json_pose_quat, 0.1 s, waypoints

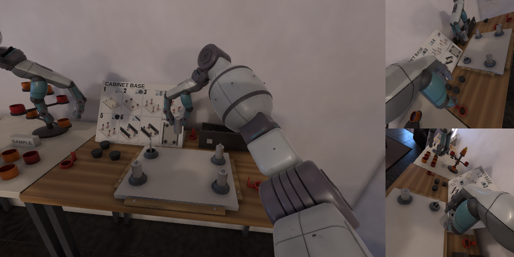R 832 158 178, -2 0 -100, 0 100 0, 21, tips 21 34 153, 35 75 154, 9 76 154. L 612 458 219, -1 -1 -100, -92 38 0, 52, tips 21 -22 154, 34 -94 155, 9 -94 154. Camera 282 -114 436, 85 32 -43, 38 -93 5
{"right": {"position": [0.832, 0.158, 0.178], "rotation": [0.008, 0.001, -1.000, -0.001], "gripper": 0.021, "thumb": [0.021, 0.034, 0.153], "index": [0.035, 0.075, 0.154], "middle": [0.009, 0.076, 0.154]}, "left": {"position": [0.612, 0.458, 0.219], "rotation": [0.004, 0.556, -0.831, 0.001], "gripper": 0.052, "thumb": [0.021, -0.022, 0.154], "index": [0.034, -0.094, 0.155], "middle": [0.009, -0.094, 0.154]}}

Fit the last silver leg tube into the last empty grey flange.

{"right": {"position": [0.793, 0.228, 0.178], "rotation": [0.000, -0.002, -1.000, -0.003], "gripper": 0.006, "thumb": [0.025, 0.065, 0.143], "index": [0.031, 0.060, 0.149], "middle": [0.008, 0.062, 0.148]}, "left": {"thumb": [0.021, -0.021, 0.153]}}
